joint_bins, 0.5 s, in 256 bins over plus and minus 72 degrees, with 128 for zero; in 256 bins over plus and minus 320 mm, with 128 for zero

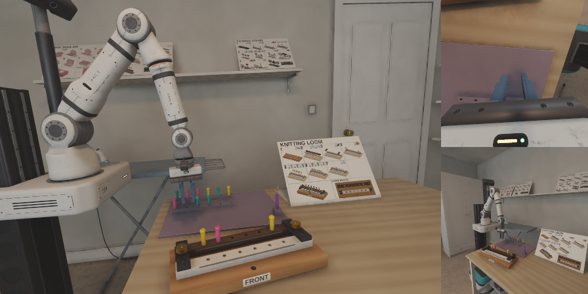R joints 0 36 132 -3 11 81, 439 1 117, 1 -1 -100, -98 -22 0, 25. Torso joints 604. Base. Camera 550 -695 406, 2 99 -15, 100 -3 -6

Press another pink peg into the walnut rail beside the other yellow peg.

91 128 140 122 116 170 59 128 128 128 128
